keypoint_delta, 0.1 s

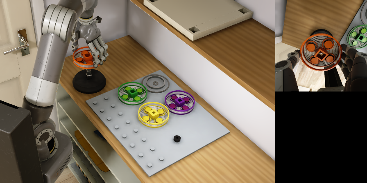R -184 1112 1484, 0 100 0, 82 0 -57, 130, tips 0 -77 177, 30 69 179, 0 76 178, -30 69 179. Base. Camera 1283, 3 67 74, 100 -4 0

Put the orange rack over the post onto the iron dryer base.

R501534499511500492487500509t500519502i500492500m500485502r500492501 B500500500
